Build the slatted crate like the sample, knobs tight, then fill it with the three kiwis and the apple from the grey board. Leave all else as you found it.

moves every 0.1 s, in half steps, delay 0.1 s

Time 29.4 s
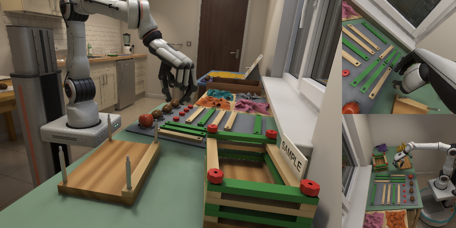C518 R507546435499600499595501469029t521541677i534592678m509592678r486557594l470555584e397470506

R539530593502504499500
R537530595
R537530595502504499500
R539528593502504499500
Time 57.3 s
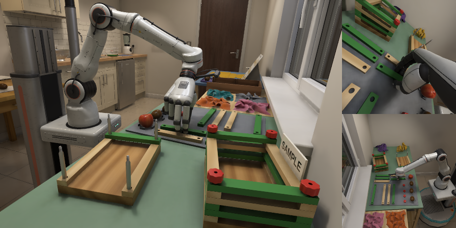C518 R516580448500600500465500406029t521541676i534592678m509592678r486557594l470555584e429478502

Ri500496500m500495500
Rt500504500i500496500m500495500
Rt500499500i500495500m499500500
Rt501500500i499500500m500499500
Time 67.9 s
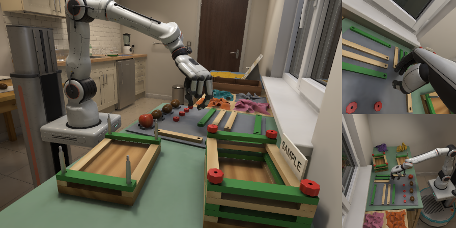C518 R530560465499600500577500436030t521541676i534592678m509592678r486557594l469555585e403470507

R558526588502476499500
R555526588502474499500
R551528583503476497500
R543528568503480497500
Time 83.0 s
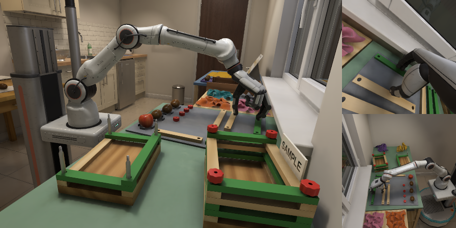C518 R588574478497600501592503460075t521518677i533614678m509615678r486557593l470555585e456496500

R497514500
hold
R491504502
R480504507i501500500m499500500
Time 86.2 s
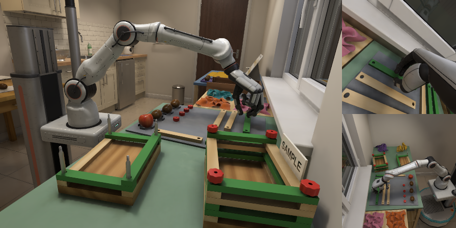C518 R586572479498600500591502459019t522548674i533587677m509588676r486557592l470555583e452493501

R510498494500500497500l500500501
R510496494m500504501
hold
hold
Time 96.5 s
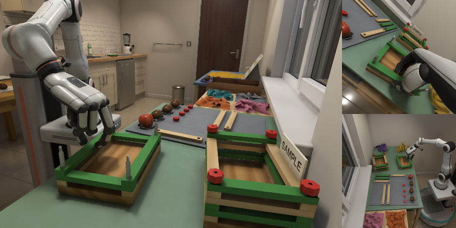C518 R446566391501600499598499479029t521541676i534591678m509592678r487558588l469556580e396472490

R517440514501528502500r499500503l501500502
R526436517501534502500r500498504l501500502
R530440522501536502500r500499502l500500502
R536450527500536500500r500499502l500499502
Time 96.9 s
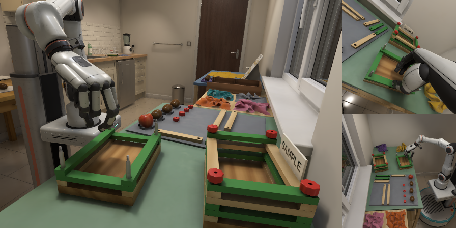C518 R450554395500600501591500459029t521541676i533592678m509592678r486557593l469556583e395470500

R545460530499536498500
R551472535499536498500l501499501
R554482538500536500500
R554490538500536500500
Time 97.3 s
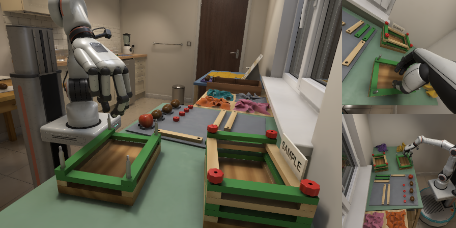C518 R460546401500600501577501436029t521541676i533592678m509592678r486557594l469555585e392469511

R554496538500534500500
R554498538500534500500
R554500538500534500500
R554500538499534498500
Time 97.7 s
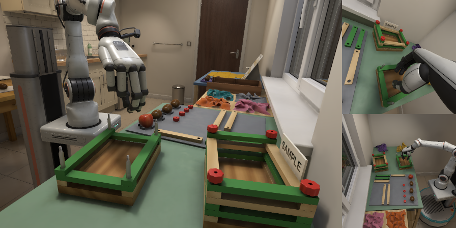C518 R472546409499600501557501418029t521541676i533592678m509592678r486557594l470555585e389470515

R556498537499534498500
R556500537500534500500
R557504538500536500500
R556512537500536500500
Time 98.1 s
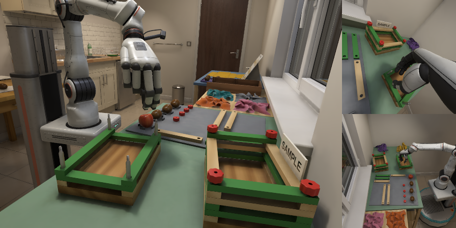C518 R484546417500600500533500406029t521541676i533592678m509592678r486557594l470555585e389469513

R553518536500536500500
R550526533502534499500
R550534533503536500500
R545540530503536500500
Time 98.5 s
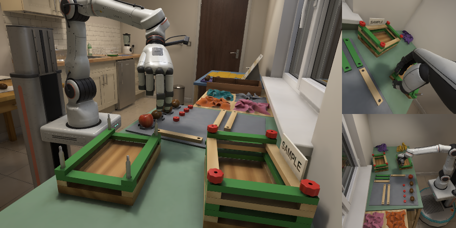C518 R496550425501600500506499400029t521541676i533592678m509592678r486557594l470555585e397469507

R542546530501536502500
R535550525501534502500
R534554524502534499500
R532554522502532499500
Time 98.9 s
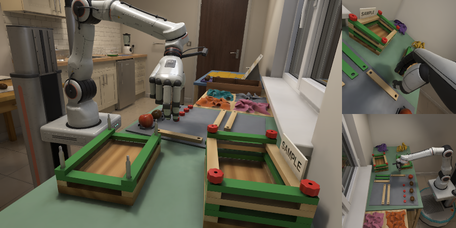C518 R505560431500600500479500402029t521541676i533592678m509592678r486557594l470555585e411472502

R528552520503530500500
R520544514501520502500
R509532508
R503516503
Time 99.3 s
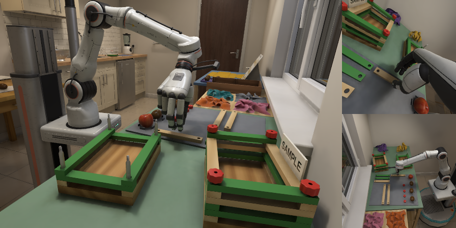C518 R511571434500600500461500408029t521541676i533592678m509592678r486557594l470555585e425476499

R498504501
hold
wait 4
R496498498
hold
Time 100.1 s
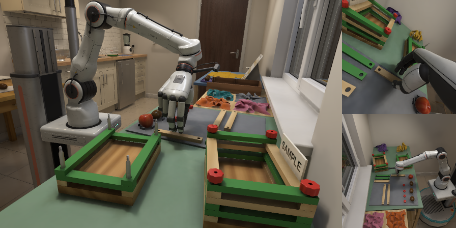C518 R511572435500600500461500408029t521541676i533592678m509592678r486557594l470555585e426477499

hold
hold
R496510501
R496520501
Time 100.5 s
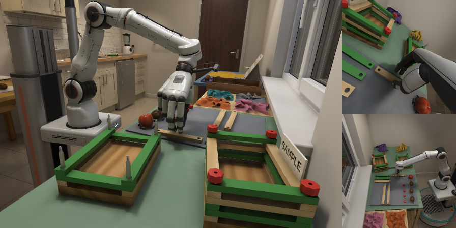C518 R510572434500600500461500408029t521541676i533592678m509592678r486557594l470555585e425476499

R496526501
R498524501
R498522501
R498516501
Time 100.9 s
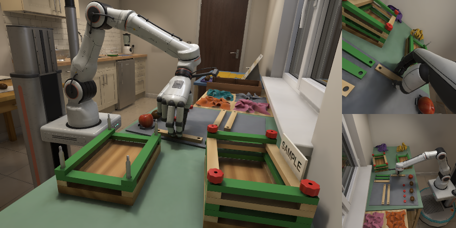C518 R510578435500600500461500408029t521541676i533592678m509592678r486557594l470555585e427477498

R497508500
hold
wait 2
Rt500504500i500496500m500495500
hold
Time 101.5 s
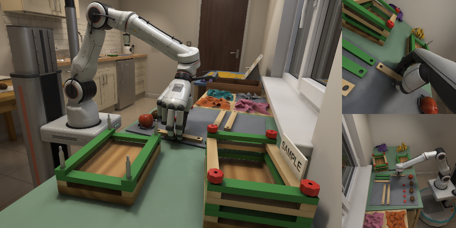C518 R510580435500600500461500408029t521541676i533592678m509592678r486557594l470555585e427477498

Ri500496500m500495500
Rt500499500i500496500m500499500
Rt500506499i500498500m500497499
Rt502520494i499492497m500491496r500501497l500501497
Rt503534488i498486495m499485493r500500496l501501496
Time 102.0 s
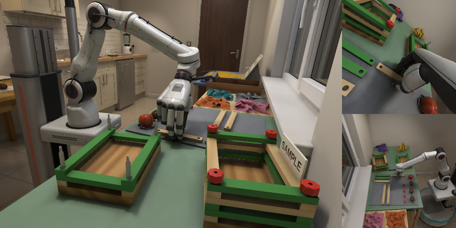C518 R510580435500600500461500408024t521542677i534587678m509588678r486557594l470555585e427477498

Rt504537486i497483494m499483492r500500496
R496490498i497482494m499482492r500500496l501501496
R492470497r500500496
R481444490500498500500r500501496l501501497
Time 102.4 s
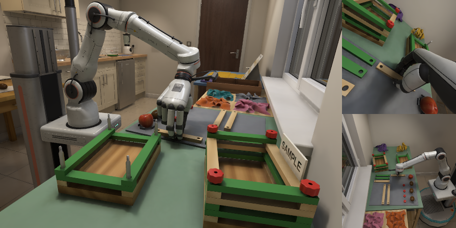C518 R510579435500600500461500408020t522546676i533587678m509587677r486557589l470557580e427477498

R467422481500494500500r500501496l500501497
R454410474500490500500
R448410471500490500500r500501496l500501497
R441418466500490500500
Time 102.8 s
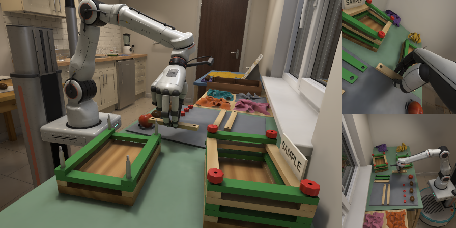C518 R503564431500600500465500406020t522546676i534587678m510587677r486558584l470558576e417473500

R432426461500490500500r499501497l500501497
R424442458500490500500
R416462452498490501500r499502498
R416484452498490501500
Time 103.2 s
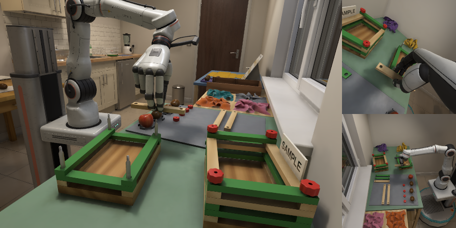C518 R489549423501600501473501404020t522546676i534587678m510587677r486558581l469559573e403470504

R426498458500492500500
R445508471500494500500
R466514482
R484514490
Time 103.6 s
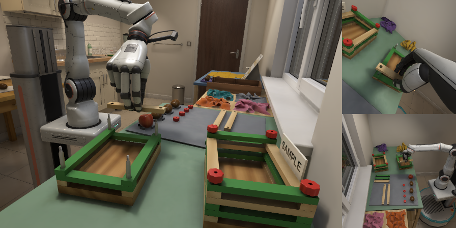C518 R474548414501600502480502402020t522546676i534587678m510587677r485560580l469559573e394469509

hold
hold
hold
hold
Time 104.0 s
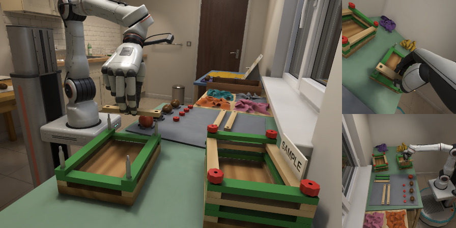C518 R472549413501600501480502402020t522546676i534587678m510587677r485560580l469559573e393469509

hold
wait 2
R500506503497500500500
R498514504
R498518504497500500500
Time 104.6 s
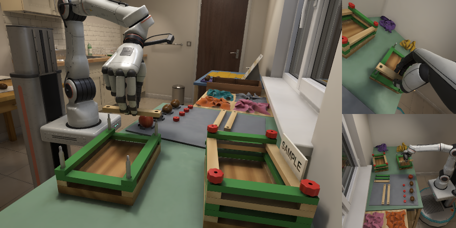C518 R472550413501600500480500402020t522546676i534587678m510587677r485560580l469559573e393469509

R498520501
R498520501
R498522501
R500522500
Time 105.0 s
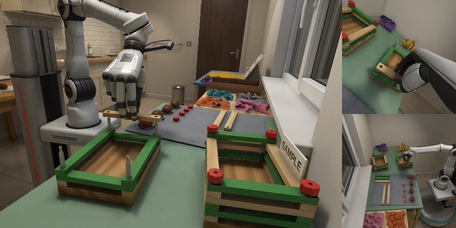C518 R471555413501600499480499402020t522546676i534587678m510587677r485560580l469559573e393469509

R500524500
R500532500
R500540500
R498534501
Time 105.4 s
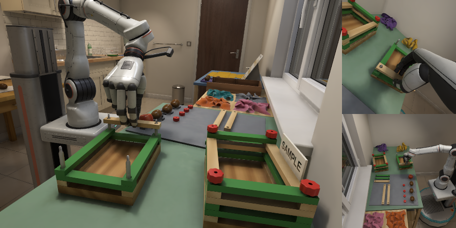C518 R472560413501600499480499402020t522546676i534587678m510587677r485560580l469559573e394469508

R498522501
R500508500
hold
hold
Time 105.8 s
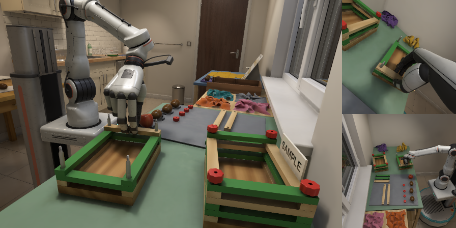C518 R472566413501600499480499402020t521546676i534587678m510587677r485560580l469559573e396469507

R498500501t503527490i498486495m499487494r500501499
Rt501509498i499495499m499495499
Rt500499500i500501500m500501500r500499500
Rt500499500i500501500m500501500r500499500
Rt500499500i500502500m500502500
Rt500498500i500502500m500502500
Ri500503500m500502500
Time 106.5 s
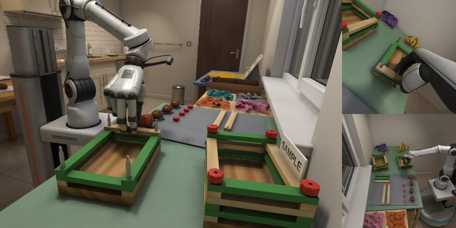C518 R471566413501600499480499402025t521543676i534589678m509589678r486559580l469559572e396469507

Ri500502500
R500496500t500499500m500501500r500500504l501498504
R503478500m500501500r500499505l500498504
R508458503r500496506l501498508
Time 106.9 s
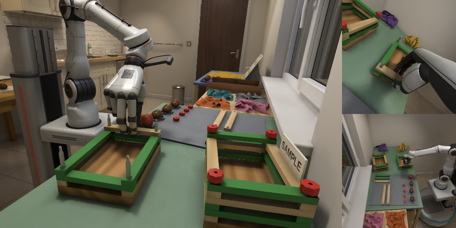C518 R472566413501600499479499402028t521541676i534591678m510591678r486559582l469558575e396469507

R522434507500502500500r500498508l501498506
R537420513501504502500l500500504
R555422518503504500500r500501505l500500502
R571436523503506500500l500500503
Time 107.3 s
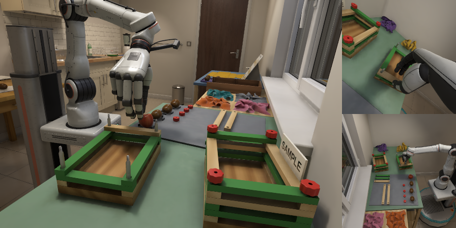C518 R478551415501600499477499403029t521541676i534591678m510592678r486557591l469556581e396469508

R585454527501506502500r500500502l501500502
R594476532501504502500l501500502
R600492533503504500500r500500501l501499501
R600498533502506499500
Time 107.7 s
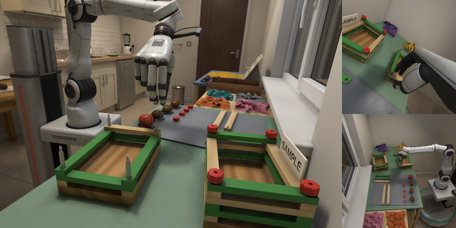C518 R496542421500600500473500404029t521541676i534591678m510592678r486557593l470556584e406471502

R600500533502506499500
R598502534502504499500
R600504533502504499500
R598508531502506499500
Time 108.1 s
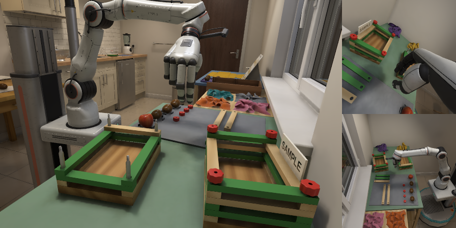C518 R518542428499600500469500405029t521541676i534591678m510592678r486557594l470555585e424476497

R596520531500506497500
R590534530500504497500
R585550527502504499500
R576562524502506499500
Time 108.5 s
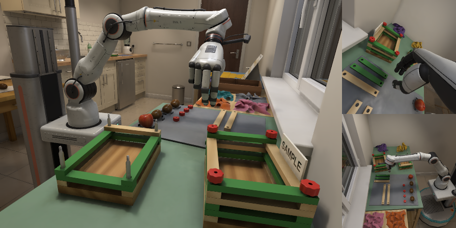C518 R539547435499600500465500406029t521541676i534591678m510592678r486557594l470555585e444487495

R571574523500506497500
R562576520500504497500
R551570516500504497500
R539560511
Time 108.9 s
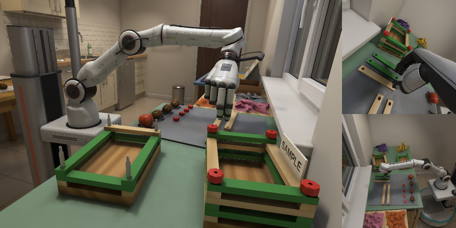C518 R553563439499600501461500408029t521541676i534591678m510592678r486557594l470555585e460502494

R522544507
R511530504
R503514500
hold
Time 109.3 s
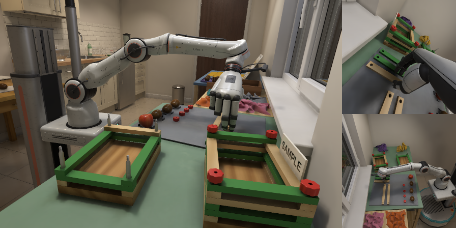C518 R558572441500600500460500408029t521541676i534591678m510592678r486557594l470555585e465510494

hold
hold
R499498498500502500500
hold
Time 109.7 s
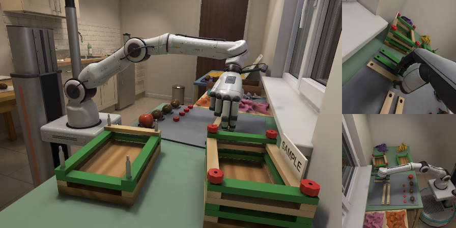C518 R558572441500600500460501408029t521541676i534591678m510592678r486557594l470555585e465509494

R497500500500500500500
hold
R498498501
hold
R498500501
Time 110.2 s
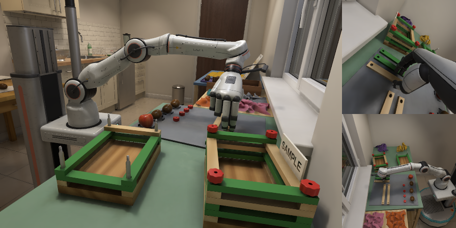C518 R558572441500600500460500409029t521541676i534591678m510592678r486557594l470555585e465510494

R496508501
R494518502
R497524503
R498524501
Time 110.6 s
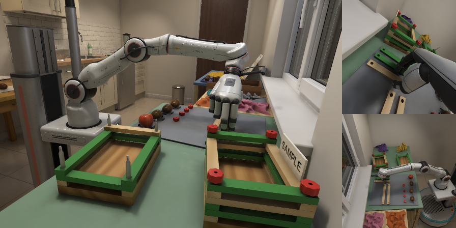C518 R558575441500600500460501409029t521541676i534591678m510592678r486557594l470555585e465509494

R499522498
R497516497
R496508498m499501500
hold
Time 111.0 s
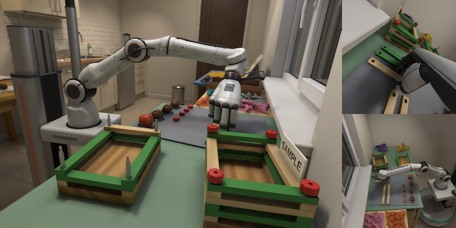C518 R558580441500600500460500409029t521541676i534591678m509591678r486557594l470555585e465510494

R497500500
Ri500501500
Rt500502500i500497500m500498500
Rt500504500i500495500m500495500
hold
Rt500504500i500494500m500495500
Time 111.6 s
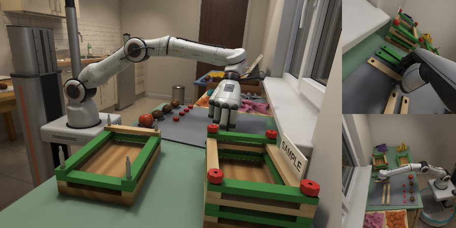C518 R558580441500600500460500409024t521543676i534589678m509589678r486557594l470555585e465509494

Rt500505499i499496499m500498499
Rt502520494i498490497m500492496r500501497l500501497
Rt503534488i497484494m499486493r500500496l501500496
Rt504537485i497482493m499484492r500500496l501501496
R497498500t504537486i497481493m499482493r500500496l501501496
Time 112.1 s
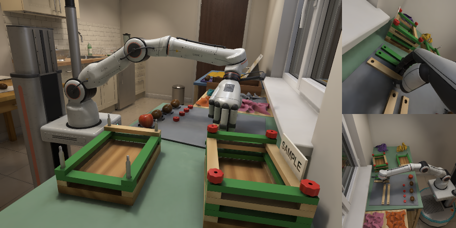C518 R558580441500600500460500409020t521545676i533587678m509587677r486557591l470556582e465509494

R490482495r500500496
R481462487500498500500r500501496l500501497
R460442469i497481493m499483492r500501496l500501497
R439438455500496500500
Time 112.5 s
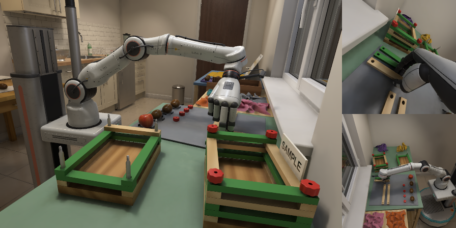C518 R556576440500600500460500408020t521546676i533587678m508587678r486557586l470557578e463507494

R427440444500496500500r499501496l500501497
R423446442500496500500
R422448441500496500500m500483492r499501497l500501497
R423446442500496500500
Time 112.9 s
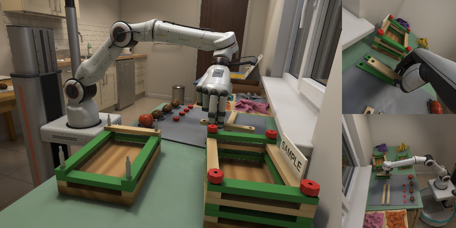C518 R542564428501600500463501407019t521546676i533587678m508586678r486558582l469558574e450493492

R422446441498496501500r500502498
R422448441498496501500
R422450441498496501500
R421452439498496501500
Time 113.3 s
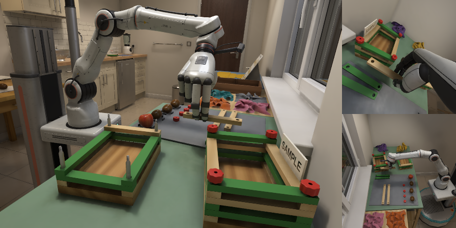C518 R525553416501600501466501406019t521546676i533586678m509586678r486560580l469559572e436483490

R419458438498496501500
R418466439498496501500
R415478436498496501500
R412486436500496500500
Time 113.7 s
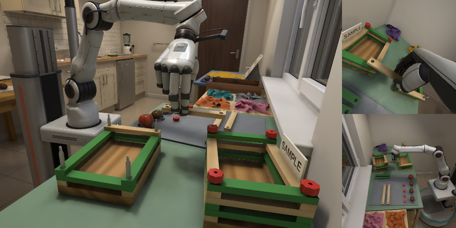C518 R508544402501600501470501405019t521546676i533586678m509586678r486560580l469559572e425478490

R411492434500496500500
R413496433498496501500
R413500433498496501500
R412500436497496500500
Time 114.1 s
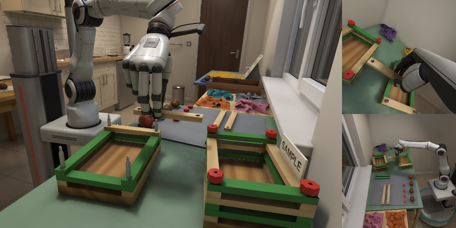C518 R489543387500600502473502404019t521546676i533586678m509586678r486560580l469559572e416475489

R411502434497496500500
R415506436
R414508434497498500500
R417510437497496500500
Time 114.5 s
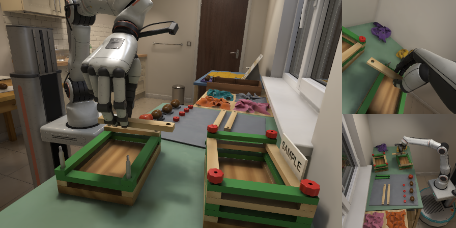C518 R470544373501600502476502403019t521546676i533586678m509586678r486560580l469559572e410474487

R426512445497496500500
R439514455
R460516469
R477516483498500501500
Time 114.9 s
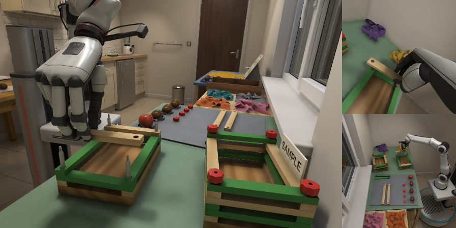C518 R454547360501600501479502402019t521546676i533586678m509586678r486560580l469559572e406474484

R492510497
hold
hold
hold
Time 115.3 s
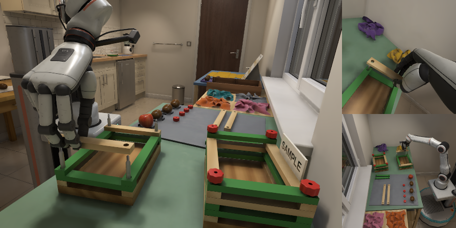C518 R451550358501600501479501402019t521546676i533586678m509586678r486560580l469559572e406475483

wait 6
R500498503
hold
hold
hold
R501506504
R502512506497498500500
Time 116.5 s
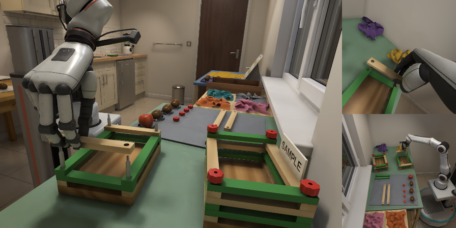C518 R451549358500600501479501402019t521546676i533586678m509586678r486560580l469559572e406475483

R502516506
R500518503
R498520501
R498522501
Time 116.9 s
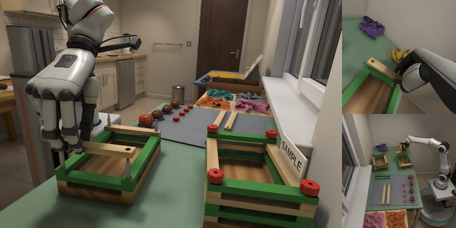C518 R451553359500600500480500402019t521546676i533586678m509586678r486560580l469559572e406474484

R500522503
R501524502
R501532502t505537485r500501499
R500540503
